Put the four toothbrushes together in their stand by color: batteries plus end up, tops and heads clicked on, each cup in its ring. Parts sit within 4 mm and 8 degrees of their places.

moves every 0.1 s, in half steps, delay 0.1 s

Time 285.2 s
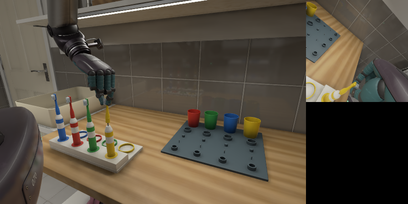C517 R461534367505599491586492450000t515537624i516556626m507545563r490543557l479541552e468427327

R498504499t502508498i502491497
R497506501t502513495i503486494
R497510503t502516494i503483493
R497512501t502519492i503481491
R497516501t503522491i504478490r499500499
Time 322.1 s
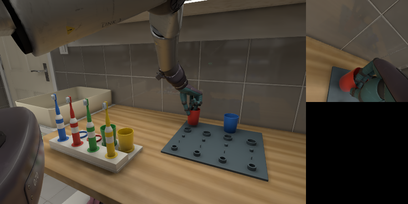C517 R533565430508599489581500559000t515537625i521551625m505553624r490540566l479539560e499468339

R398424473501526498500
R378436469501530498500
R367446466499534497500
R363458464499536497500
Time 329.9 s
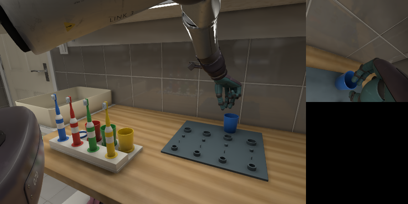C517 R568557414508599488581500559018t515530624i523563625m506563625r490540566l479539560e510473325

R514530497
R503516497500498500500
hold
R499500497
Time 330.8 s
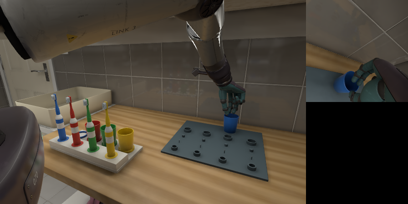C517 R570563414508599489580500560018t515530624i523563625m506563625r490540566l479539560e511477326

R498540499
R499538497
R499532497
R499520497
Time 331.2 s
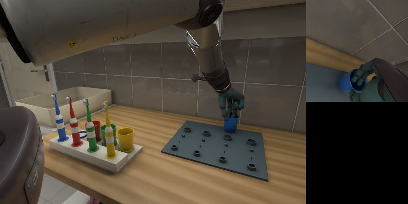C517 R570569414508599488580501560018t515530624i523563625m506563625r490540566l479539560e512481327

R499510497
R499502497
hold
hold
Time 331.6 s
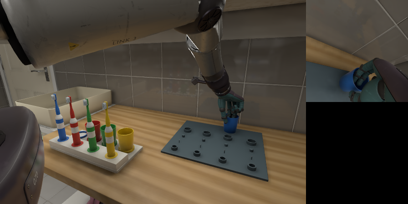C517 R570570414508599489580500560018t515530624i523563625m506563625r490540566l479539560e512481327

Rt501509500i498489499m498489498
hold
Rm499491499
Rt500504500m500496500
Rt500506499i499496499m501496499
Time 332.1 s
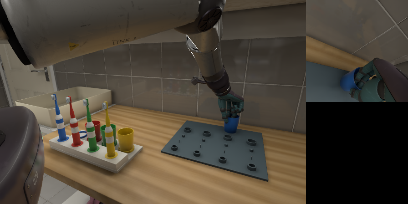C517 R570570414508599489580500560002t516536625i521554624m504554624r490540566l479539560e512481327

Rt500509498i498495499m501495498
Rt500511497i498494498
Rt499513496i499493498m500495497
Rt499514495i500493497m500495496
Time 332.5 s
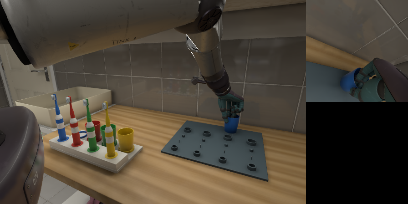C517 R570570414508599489580500560000t515538625i519552625m505552624r490540566l479539560e512481327

Rt499515495i501492497m499494496
hold
hold
R497484497t498503499i501499499m502499500
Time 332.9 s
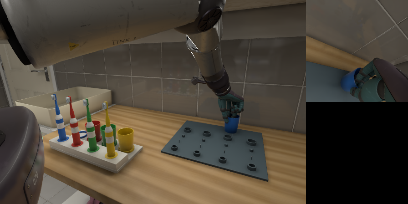C517 R570570414508599489580500560000t515538625i521552625m503553623r490540566l479539560e512481327

R493468497501502498500t498505498i501499498m503499500
R477444497501504498500t498507497m503498500
R456428496501508498500t498509496i500497497m502496499
R427424497500512500500t498510496i499496498m500494498
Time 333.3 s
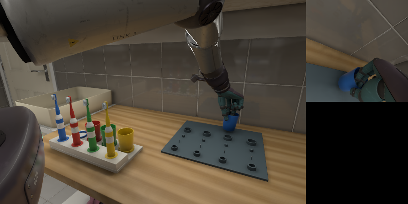C517 R567564414509599489581500559001t515538624i522553623m507554625r490540566l479539560e511475326

R400426498500516500500t498511496i498494499m498492496
R381434498501520498500
R372442498501522498500
R366452496501524498500
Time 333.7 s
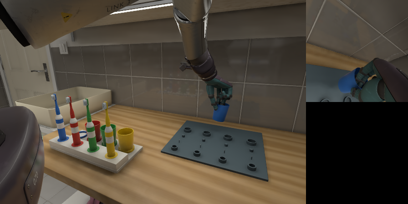C517 R552554414508599489585499552000t514538624i520553624m505553624r490540566l479539560e504461326

R364460497498524499500t499503500i502498500m499499499
R362466496498524499500t499505500i502497499m499499498
R359472497499524497500t500507499i502497498m500498497
R359476497501526498500t501510498i501496497
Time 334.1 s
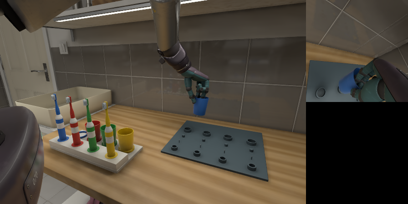C517 R531548414508599488592498540002t513537625i522552625m503554624r490540566l479539560e496451330

R357480497501526498500t502512497i499496497m501494497
R359484497501524498500t502514495i498495497m501492497
R357488497500524500500
R357492497498524499500
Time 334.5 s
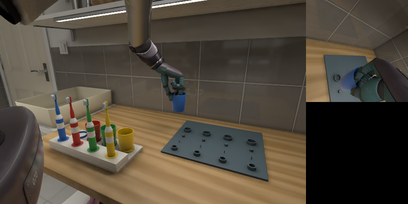C517 R508545414507599487596496527000t514538625i522554624m504554624r490540566l479539560e487447336

R357494497498524499500t500502499i499498501m500498500
R357496497499524497500t500503499i499494500
R357498497501524498500t500505498i499491499m499497500
R357500497501526498500t501508497i499491498m499496498
